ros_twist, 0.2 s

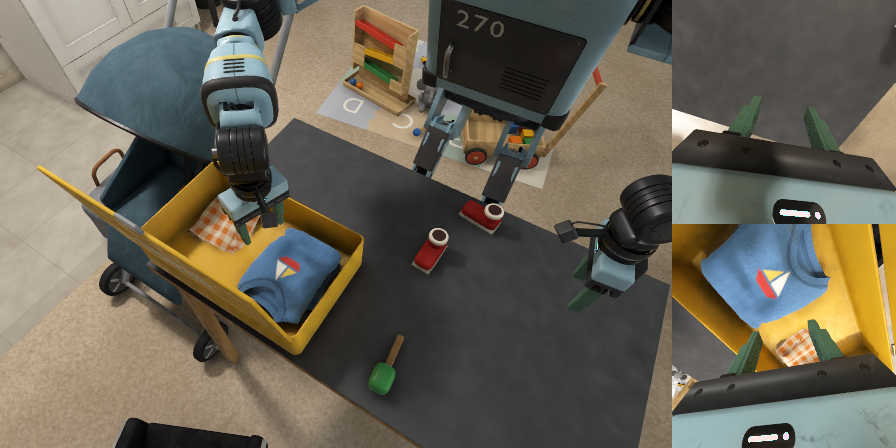R 582 -242 140, 0 -1 -100, 94 -34 0, 64. L 405 304 151, 9 0 -100, -99 -9 -9, 60. Base. Camera 893 113 806, -48 -30 -82, -52 85 0

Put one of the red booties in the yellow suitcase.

right_twist: {linear: {x: 0.000, y: 0.000, z: 0.000}, angular: {x: 0.00, y: 0.00, z: 0.00}}
right_gripper: {position: 0.064}
left_twist: {linear: {x: 0.000, y: 0.000, z: 0.000}, angular: {x: 0.00, y: 0.00, z: 0.00}}
left_gripper: {position: 0.060}
cmd_vel: {linear: {x: 0.024, y: 0.086}, angular: {z: 0.00}}
